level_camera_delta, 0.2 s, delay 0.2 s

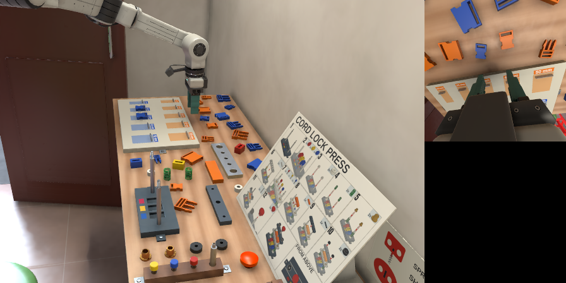R -36 615 1405, -1 100 0, 23 0 -97, 49. Base. Camera 681, 3 47 88, 100 -6 0

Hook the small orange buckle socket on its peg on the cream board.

R570524478500500500500 B500500500
